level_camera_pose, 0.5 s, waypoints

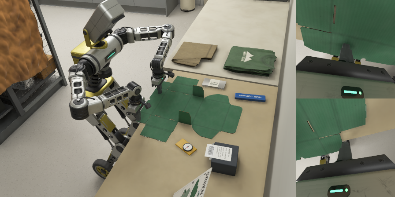R -155 1044 1084, 0 100 0, -43 0 -90, 0. L -31 1075 1346, 0 100 0, -43 0 -90, 0. Base. Camera 1889, -6 64 77, 100 10 0
R461761521500600500457500410000 L492769587500600500457500410000 B500500500

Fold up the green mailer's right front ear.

R461769520500600500457500410000 L492771587500600500457500410000
